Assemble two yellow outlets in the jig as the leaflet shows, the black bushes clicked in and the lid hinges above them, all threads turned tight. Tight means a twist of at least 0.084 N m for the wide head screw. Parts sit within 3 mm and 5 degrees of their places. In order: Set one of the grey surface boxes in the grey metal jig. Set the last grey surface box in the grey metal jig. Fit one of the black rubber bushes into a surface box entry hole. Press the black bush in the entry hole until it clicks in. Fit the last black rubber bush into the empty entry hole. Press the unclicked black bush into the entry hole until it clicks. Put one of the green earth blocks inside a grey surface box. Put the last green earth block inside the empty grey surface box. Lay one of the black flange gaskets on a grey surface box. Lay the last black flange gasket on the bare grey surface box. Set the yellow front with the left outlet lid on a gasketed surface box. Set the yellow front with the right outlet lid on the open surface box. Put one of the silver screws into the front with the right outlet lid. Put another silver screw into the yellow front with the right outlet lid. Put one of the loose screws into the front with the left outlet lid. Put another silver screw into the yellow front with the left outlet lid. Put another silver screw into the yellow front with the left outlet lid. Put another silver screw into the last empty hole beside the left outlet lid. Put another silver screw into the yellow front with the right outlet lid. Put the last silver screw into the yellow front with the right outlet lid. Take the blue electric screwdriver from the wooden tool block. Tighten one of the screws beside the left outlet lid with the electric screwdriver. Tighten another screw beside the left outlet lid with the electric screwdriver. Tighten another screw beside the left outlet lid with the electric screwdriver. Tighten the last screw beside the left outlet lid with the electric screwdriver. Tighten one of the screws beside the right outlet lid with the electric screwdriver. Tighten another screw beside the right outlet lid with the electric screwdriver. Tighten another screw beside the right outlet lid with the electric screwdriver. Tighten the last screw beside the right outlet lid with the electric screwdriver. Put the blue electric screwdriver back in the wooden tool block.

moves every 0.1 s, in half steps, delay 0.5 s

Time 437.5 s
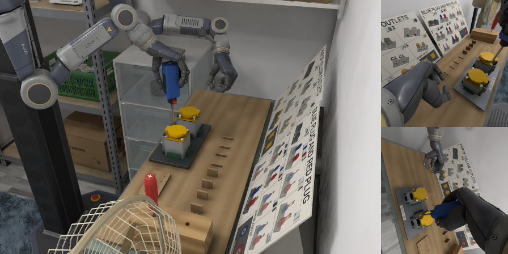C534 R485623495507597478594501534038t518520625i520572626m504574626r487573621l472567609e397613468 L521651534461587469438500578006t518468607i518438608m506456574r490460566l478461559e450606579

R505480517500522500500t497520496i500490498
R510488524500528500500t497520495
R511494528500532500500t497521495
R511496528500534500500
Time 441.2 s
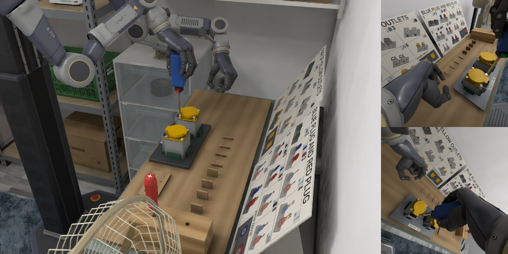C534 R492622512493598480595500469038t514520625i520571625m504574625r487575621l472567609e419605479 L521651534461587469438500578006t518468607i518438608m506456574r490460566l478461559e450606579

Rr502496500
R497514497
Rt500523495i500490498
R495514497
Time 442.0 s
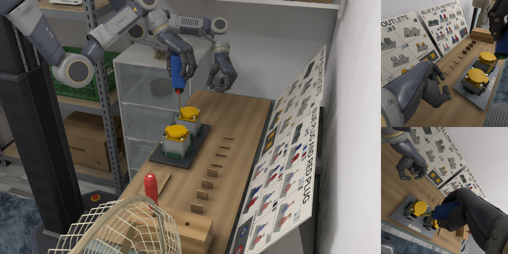C534 R492623512494598480595499469038t513519624i520571625m504574625r487575621l472567609e418605479 L521651534461587469438500578006t518468607i518438608m506456574r490460566l478461559e451606579

Rt502523495
hold
hold
R495514497
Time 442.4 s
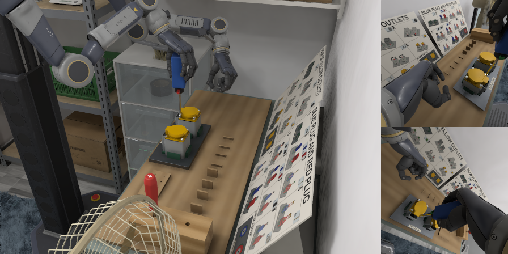C534 R492623512494598480595499469038t513519624i520571625m504574625r487575621l472567609e418605479 L521651534461587469438500578006t518468607i518438608m506456574r490460566l478461559e451606579

hold
R493514498
hold
R495514497
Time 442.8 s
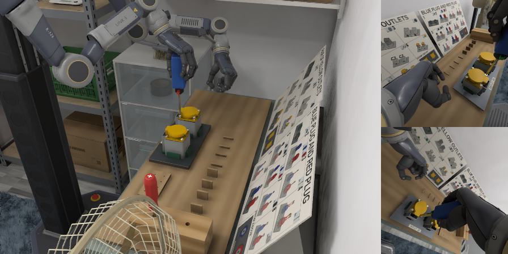C534 R492624512494598480595499469038t514519625i520571625m504574625r487575621l472567609e418605479 L521651534461587469438500578006t518468607i518438608m506456574r490460566l478461559e451606579

hold
Rt502522495i500491498r500497500
R495514497
hold
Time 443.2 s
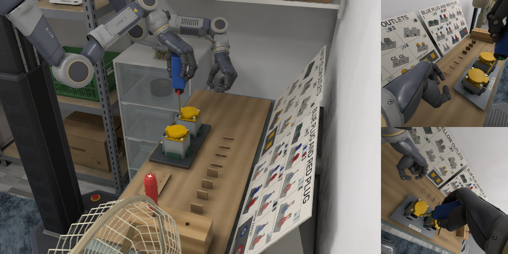C534 R492624512494598480595499469038t514519625i520571625m504574625r487575621l472567609e418605479 L521651534461587469438500578006t518468607i518438608m506456574r490460566l478461559e451606579

hold
Rt503523495i500490498r501496500
R495514497
hold
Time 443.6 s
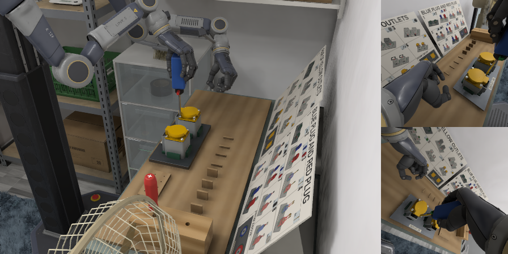C534 R492624512494598480595499469038t514519625i520571625m504574625r487575621l472567609e418605479 L521651534461587469438500578006t518468607i518438608m506456574r490460566l478461559e451606579

hold
R495514497
hold
hold
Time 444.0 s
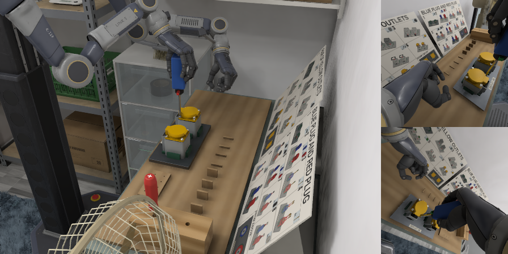C534 R492624512494598480595499469038t515519625i520571625m504574625r487574621l472567609e418605479 L521651534461587469438500578006t518468607i518438608m506456574r490460566l478461559e451606579

R495514497
hold
hold
hold
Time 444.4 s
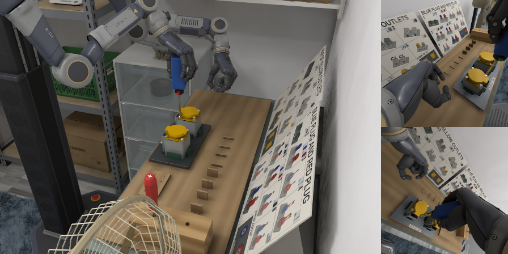C534 R492624512494598479595499469038t515519625i520571625m504574625r487574621l472567609e418605479 L521651534461587469438500578006t518468607i518438608m506456574r490460566l478461559e451606579

R495514497
hold
hold
Rt501522495r501496499
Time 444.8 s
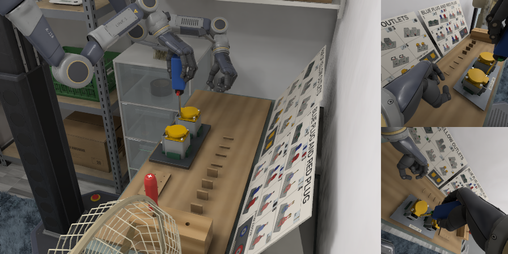C534 R492625512494598479595499469038t515519625i520571625m504574625r487574621l472567609e418605479 L521651534461587469438500578006t518468607i518438608m506456574r490460566l478461559e451606579

hold
R494514496
hold
Rt506522495i500492498r501496499
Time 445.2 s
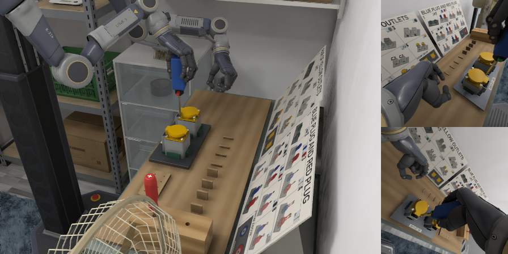C534 R492625512494598479595499469038t515520625i520571626m504574625r487574622l472567609e418606479 L521651534461587469438500578006t518468607i518438608m506456574r490460566l478461559e451606579

hold
R495512497t515524496i500496499r500496499
Rt518525495i500497499
Rt519526495l499500500
